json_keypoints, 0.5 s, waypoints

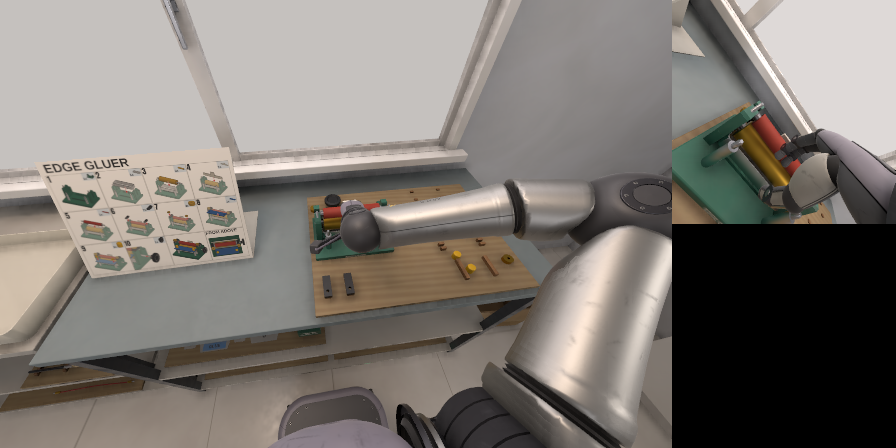R 488 -100 903, 24 -11 -96, 97 -5 25, 35, tips 13 16 105, 20 63 106, 6 63 106, -8 34 55. Base. Head -8 49. Camera 128 -13 1330, 65 -10 -75, -15 -99 0
{"arm": {"points": [459.2, -86.5, 1018.3, 461.4, -98.8, 895.8, 514.3, -101.6, 909.2], "thumb": [12.8, 15.6, 104.7], "index": [20.0, 62.6, 105.7], "middle": [5.6, 63.2, 105.6], "ring": [-8.4, 33.6, 55.2]}, "base": [0.0, 0.0, 0.000], "head": [-0.148, 0.849]}

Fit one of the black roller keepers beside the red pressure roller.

{"arm": {"points": [408.5, -86.5, 985.8, 385.8, -102.7, 865.9, 430.5, -70.7, 865.7], "thumb": [12.7, 16.4, 104.7], "index": [20.0, 62.5, 105.7], "middle": [5.5, 63.3, 105.6], "ring": [-8.4, 33.6, 55.3]}, "base": [-0.1, -0.2, 0.000]}
